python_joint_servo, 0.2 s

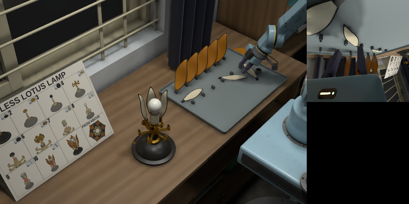R joints 68 61 33 115 -2 14 -101, 455 -242 63, 34 35 -87, -72 70 0, 42. Torso joints 532. Base. Camera -202 1042 1139, 50 -55 -67, -73 -69 2
arm.servo_j([1.190, 1.066, 0.580, 2.000, -0.029, 0.240, -1.762])
arm.gripper.move(0.042)
torso.move(0.532)
base.move(0.000, 0.000, 0.000)

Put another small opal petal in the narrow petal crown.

arm.servo_j([1.224, 1.110, 0.611, 1.990, -0.036, 0.232, -1.782])
